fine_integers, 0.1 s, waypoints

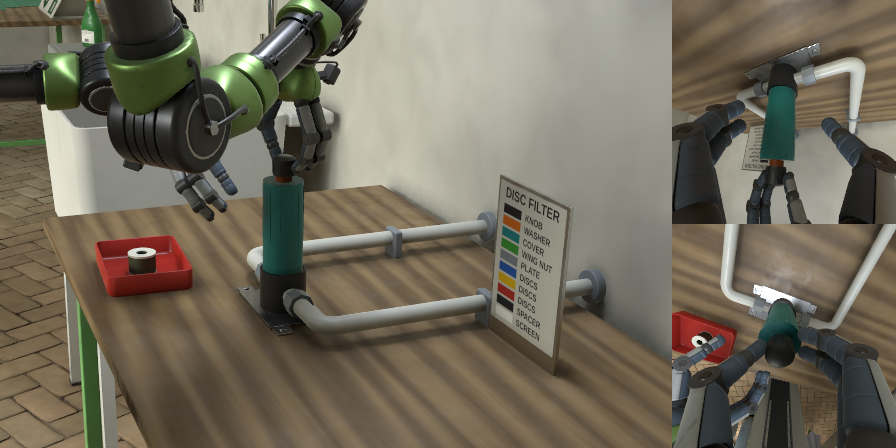R 480 21 229, 1 0 -100, 18 -98 0, 33, tips 0 -27 144, 12 23 145, -12 23 145. L 407 94 167, 44 -44 -79, 70 71 0, 84, tips 0 51 145, 12 -50 146, -12 -50 146. Base. Camera -311 -1112 594, 58 75 -32, 80 -60 3
48038,2149,22869,-31281,-2807,-141,3295,0,-2702,14431,1152,2326,14488,-1151,2281,14498,40691,9364,16707,9536,23193,-3324,8407,0,5112,14497,1152,-5010,14638,-1151,-5001,14637,0,0,0

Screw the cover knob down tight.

47200,2562,22838,-30834,-5928,-136,4591,0,-3319,14587,1152,3040,14611,-1151,3030,14620,40550,9183,16789,9548,23189,-3293,8380,0,5110,14490,1151,-5082,14619,-1151,-5039,14635,-17,-1,-6
